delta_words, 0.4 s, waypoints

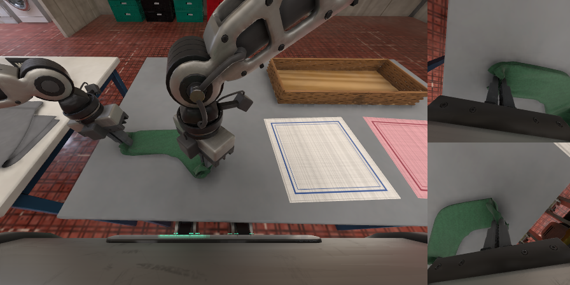R -16 302 154, 3 100 -3, 69 -4 -72, 4. L -265 357 243, 18 98 2, 98 -18 7, 5. Base. Head 0 56. Camera 1173, 0 83 56, 100 0 0

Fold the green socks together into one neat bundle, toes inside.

R left 53 up 11 away 51 tipnear 5 ccw 7 tipright 6 close 3 L left 1 up 2 tipright 7 close 2 B500500500 E500499
